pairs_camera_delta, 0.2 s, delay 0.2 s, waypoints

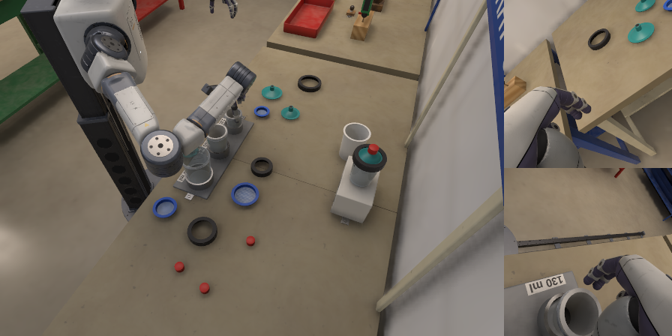R -67 -202 1112, 5 66 75, -29 -71 65, 76, tips 15 2 125, 24 91 125, 7 94 125, -10 40 66, -21 39 60. L -130 -686 1368, 1 63 78, -92 -30 25, 88, tips 15 5 124, 24 -98 126, 6 -98 125, -10 -40 66, -22 -39 59. Base. Camera 1731, -1 -63 -78

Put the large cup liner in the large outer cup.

R: position x=+2 y=-5 z=-8 rotation rx=+2.0 ry=-0.7 rz=+1.5 grip=+20 thumb thumb_x=+0 thumb_y=-12 thumb_z=-1 index index_x=+0 index_y=+10 index_z=+1 middle middle_x=+0 middle_y=+11 middle_z=+0 little little_x=-1 little_y=+0 little_z=-1 | L: position x=+0 y=+0 z=+1 grip=+1 thumb thumb_x=+0 thumb_y=+0 thumb_z=+0 index index_x=+0 index_y=+1 index_z=+0 middle middle_x=+0 middle_y=+0 middle_z=+0 ring ring_x=+0 ring_y=+0 ring_z=+0 little little_x=+0 little_y=-1 little_z=+0 | base forward=+0 left=+0 turn_left=+0.0
